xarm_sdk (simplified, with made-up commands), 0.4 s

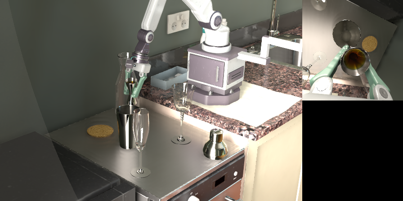R 457 -82 200, 29 -7 -95, 0 -100 7, 20. Camera 1738 1025 899, -72 -57 -40, -62 78 1
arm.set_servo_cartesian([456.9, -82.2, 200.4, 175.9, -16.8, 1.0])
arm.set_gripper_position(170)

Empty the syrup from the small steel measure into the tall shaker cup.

arm.set_servo_cartesian([456.1, -88.9, 202.4, 170.9, -7.7, 6.9])
arm.set_gripper_position(0)
